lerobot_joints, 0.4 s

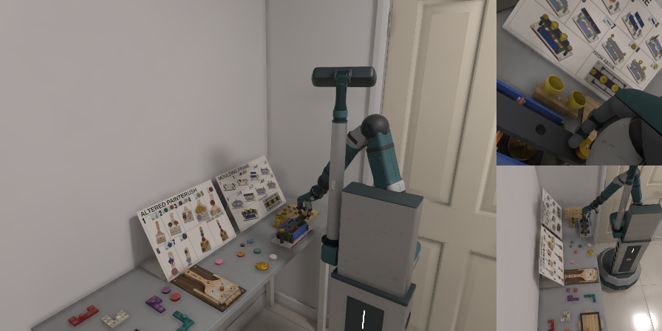R joints -74 11 137 -6 0, 159 421 83, 0 0 -100, 27 96 0, 12, tips 15 25 124, 19 62 124, 6 43 74. Torso joints 614. Base. Camera -1172 -295 870, 74 59 -33, 61 -79 -3
{"j1.pos": -74.5, "j2.pos": 10.9, "j3.pos": 137.5, "j4.pos": -5.6, "j5.pos": 0.1, "grip.pos": 13, "thumb_x.pos": 15.2, "thumb_y.pos": 25.2, "thumb_z.pos": 124.1, "index_x.pos": 18.8, "index_y.pos": 61.8, "index_z.pos": 124.4, "middle_x.pos": 5.8, "middle_y.pos": 43.1, "middle_z.pos": 74.5, "t1.pos": 613.5, "forward.pos": 0.0, "left.pos": 0.0, "turn_left.pos": 0.0}

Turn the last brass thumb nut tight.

{"j1.pos": -74.2, "j2.pos": 11.1, "j3.pos": 137.1, "j4.pos": -5.6, "j5.pos": -0.2, "grip.pos": 19, "thumb_x.pos": 15.6, "thumb_y.pos": 25.7, "thumb_z.pos": 123.9, "index_x.pos": 12.6, "index_y.pos": 73.8, "index_z.pos": 125.5, "middle_x.pos": 5.8, "middle_y.pos": 43.1, "middle_z.pos": 74.6, "t1.pos": 613.5, "forward.pos": 0.2, "left.pos": 0.0, "turn_left.pos": 0.0}
